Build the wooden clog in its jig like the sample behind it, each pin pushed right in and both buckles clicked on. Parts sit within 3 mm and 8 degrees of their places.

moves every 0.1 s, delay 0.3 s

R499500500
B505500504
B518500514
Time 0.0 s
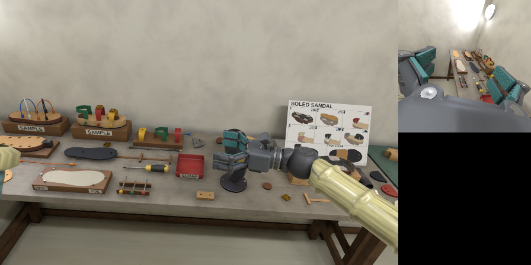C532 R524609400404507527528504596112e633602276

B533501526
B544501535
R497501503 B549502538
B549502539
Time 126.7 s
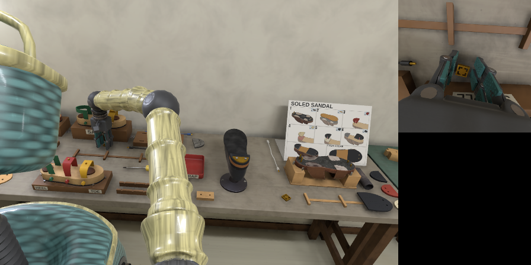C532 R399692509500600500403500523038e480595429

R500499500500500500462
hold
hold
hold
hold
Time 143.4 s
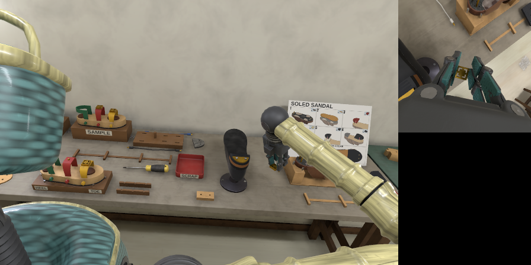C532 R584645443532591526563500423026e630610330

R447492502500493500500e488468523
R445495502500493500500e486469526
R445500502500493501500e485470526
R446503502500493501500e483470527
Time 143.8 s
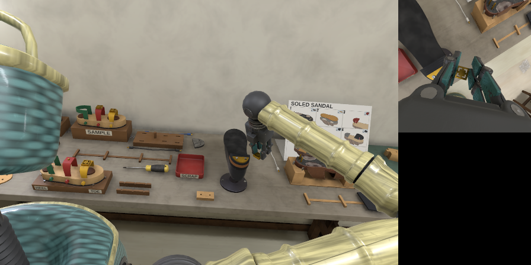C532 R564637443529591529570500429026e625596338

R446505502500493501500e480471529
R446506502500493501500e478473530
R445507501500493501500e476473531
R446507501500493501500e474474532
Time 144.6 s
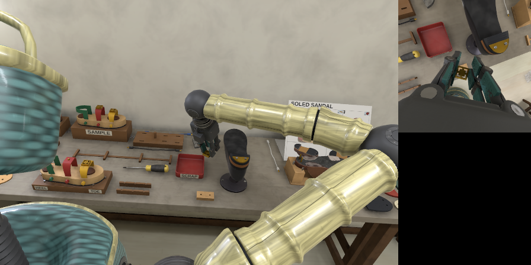C532 R517640442523591534583499445026e604570364

R446507502500492501500e463483534
R446506502500492501500e462485532
R446507502500493501500e460488532
R447507502500493500500e459490532
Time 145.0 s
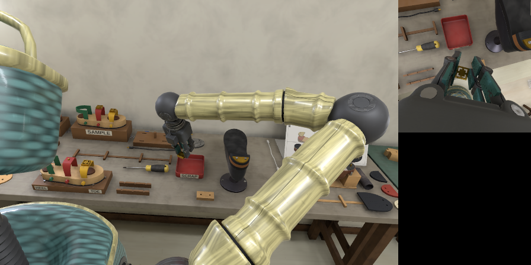C532 R493643442519591536589499453026e588560379

R446507502500493500500e459490530
R446507502500493501500e457493528
R446507502500493501500e457495527
R446506502500493501500e456497526
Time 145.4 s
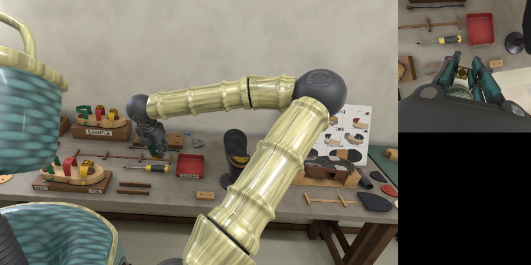C532 R470645442516591537593499463026e569555392

R447506502500493501500e456498523
R446507501500493501500e455500522
R446507501500493501500e454502521
R446507502501493501500e454503519
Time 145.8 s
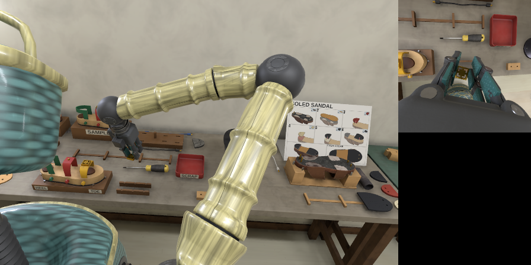C532 R446648442512592538596499473026e548553403

R447507502501493500500e455504517
R447506502500492500500e455505515
R446506502500493501500e456507514
R448507502500493501500e457508512
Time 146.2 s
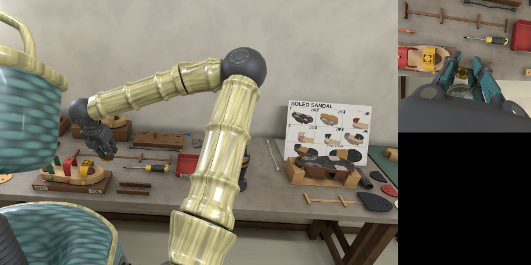C532 R420652441508592540599499484026e527554410

R453506502500493501500e461509510
R460505501501495501500e467508507
R471503501501496501500e476506505
R481502501
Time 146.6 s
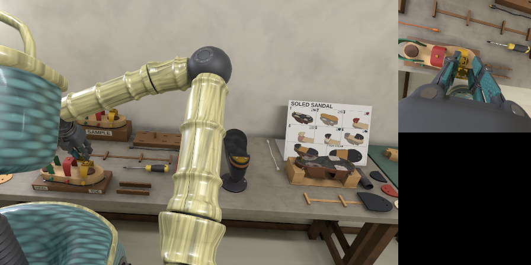C532 R397655441503592539600499495026e507557415

R491501501500499501500
hold
hold
hold
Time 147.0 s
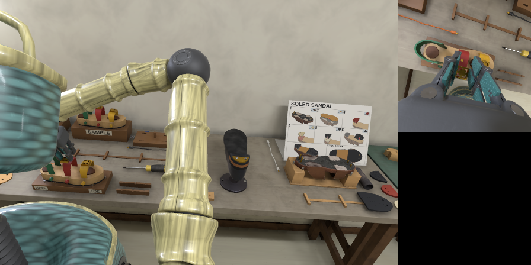C532 R388656441501592540600499498026e499558416

hold
hold
hold
hold
hold
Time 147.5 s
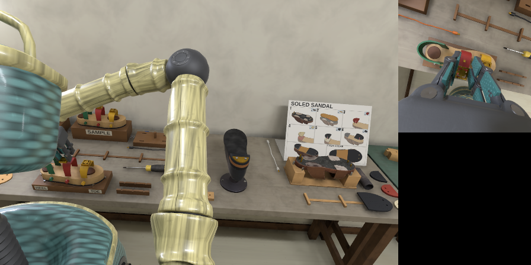C532 R388656441501592540600500498026e500558416

R500501507
R501503514500499499500
R501504516
R501504514e501507504
R500505507e501507504
R500506502
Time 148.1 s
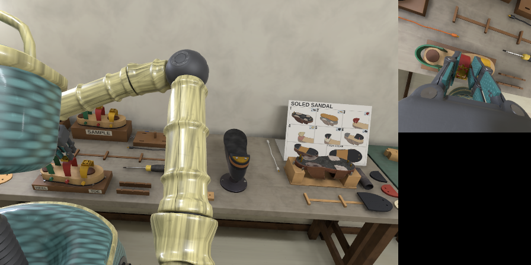C532 R388657446501592540600499499026e499560417

R500506500
R500506500
hold
hold
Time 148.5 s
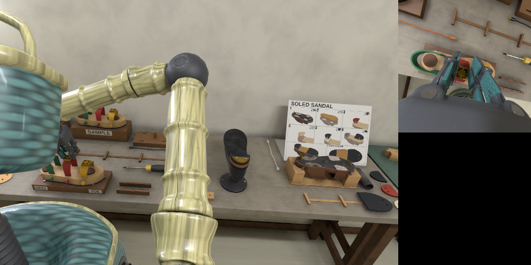C532 R388659448501592540600499499026e499562418

hold
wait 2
R500503500500500500511
hold
hold
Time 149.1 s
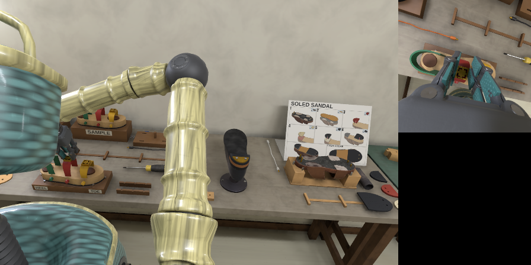C532 R388660448501592540600499499027e499562418

hold
R500497500
R500493501
R500490501
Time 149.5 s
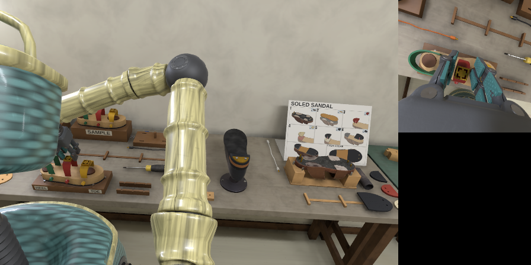C532 R388660448501592540600499499038e499562418

R499490501
R499493501
R500497501
hold
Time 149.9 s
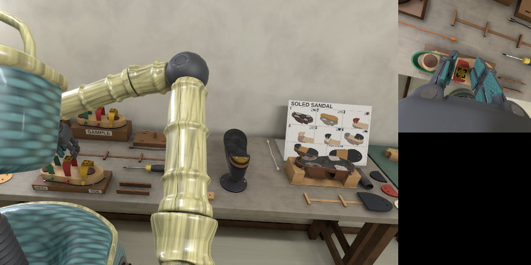C532 R388657448501592540600499499038e500560417

R500500500500500500470
R500500500e501503502
hold
hold
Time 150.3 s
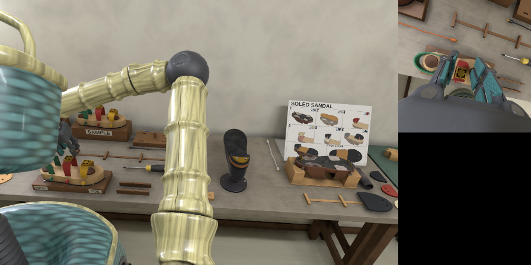C532 R388656449501592540600499499033e500560417

R500501500
R500505499
R501509500
R501512500
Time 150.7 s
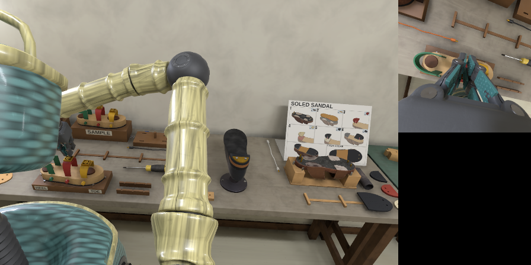C532 R388656449501592540600499499006e500561418

R501514500
R501518500e498509504
R501521500e498511505
hold
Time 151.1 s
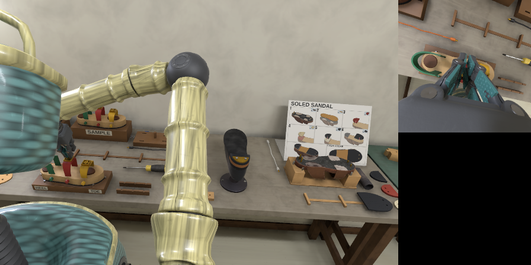C532 R388658448500591540600500499005e500561418

hold
R501521500
hold
hold
R501513500
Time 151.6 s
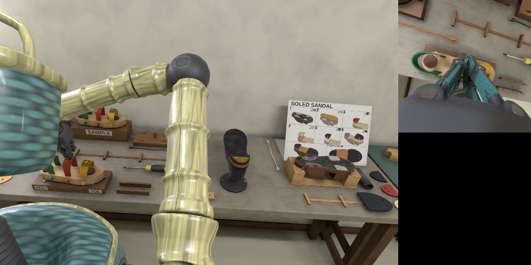C532 R388658448500592540600500499005e500562418

R501504500
R500494500e500496498
R499483500501500499504e502492496
R501472496e505487493
R506472489501499500520
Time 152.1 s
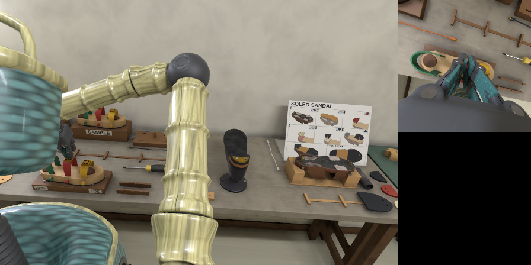C532 R389658448501592539600499499005e500561418

R518482479
R530495471501498500527e530487490
R535499467502497500500e535489490
R536500466502498500527e535489488
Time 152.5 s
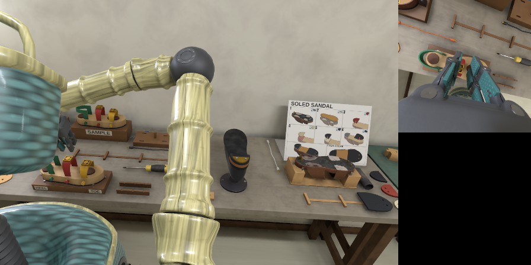C532 R394647442501591541600499501032e506555414

R535500466501498500500e534490487
R535501467501498500523e533492487
R534501469501498500500e531492486
R530501472500498500511e528494487
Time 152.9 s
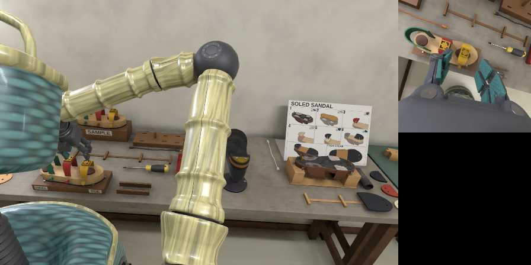C532 R408647430498590544600500504067e521550409

R522500479e520496490
R514501486500499499500e512498494
R506501493
hold
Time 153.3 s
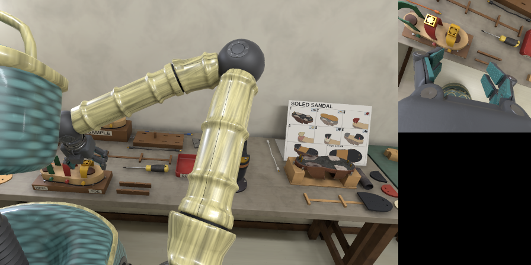C532 R422647418496589545600501507089e534547404

R500500500
hold
hold
hold
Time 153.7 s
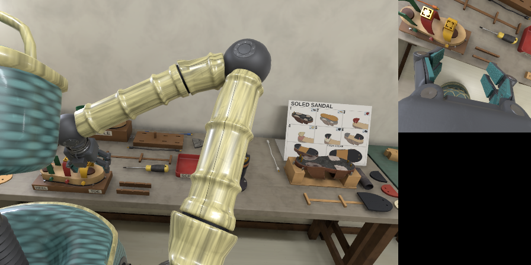C532 R424647417497589545600500508089e535547403

hold
hold
hold
hold
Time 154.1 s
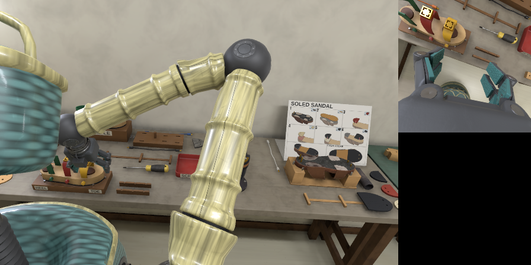C532 R424647417497589545600500508089e535547403

hold
hold
hold
hold
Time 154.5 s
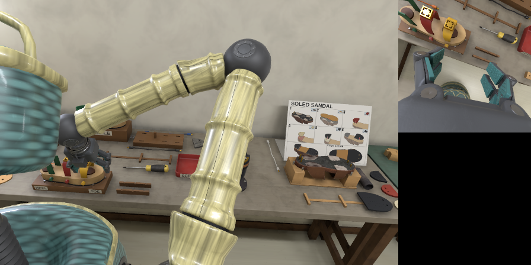C532 R424647417497589545600500508089e535547403

done
